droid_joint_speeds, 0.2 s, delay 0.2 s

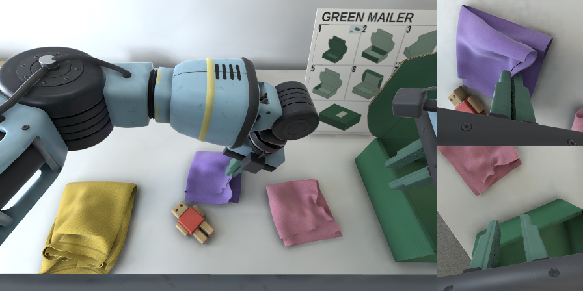R joints 150 71 -107 141 98 -87 -12, 361 -282 959, 14 1 -99, 98 -18 13, 26. L joints 117 -6 -102 80 89 -101 79, 441 -31 822, -1 40 -92, -14 -91 -39, 2. Torso joints 367. Base. Head 0 54. Camera 201 0 1258, 58 0 -81, 0 -100 0

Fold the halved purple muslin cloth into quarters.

[0.00, 0.00, 0.00, 0.00, 0.00, 0.00, 0.00, 0.76, -0.04, -0.06, -0.03, -0.07, -0.03, 0.02, -0.03, 1.00, 0.000, 0.000, 0.000, 0.00, 0.00, 0.00]
